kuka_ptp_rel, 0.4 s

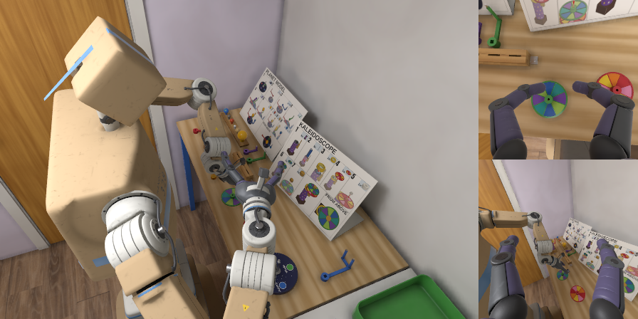R joints 27 62 -3 143 -39 11 -165, 325 -126 532, 33 94 -7, 92 -34 -21, 126, tips 0 -74 146, 0 74 147. L joints 76 10 -120 98 -63 -53 -85, 417 158 97, 56 7 -82, 11 -99 -1, 40, tips 0 29 131, 0 -27 131. Torso joints 616. Base. Camera 85 -648 1098, 26 67 -70, 94 -34 2

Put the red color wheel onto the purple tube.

R: PTP_REL {A1 0.20, A2 -0.08, A3 -0.15, A4 0.04, A5 -0.09, A6 -0.13, A7 0.06}
L: PTP_REL {A1 -3.24, A2 -12.61, A3 -6.29, A4 -14.61, A5 17.48, A6 4.78, A7 -18.82}
L: GRIP(37.5)
L: SET_thumb({thumb_x 0.0, thumb_y 0.6, thumb_z 0.1})
L: SET_index({index_x 0.0, index_y 1.1, index_z 0.0})
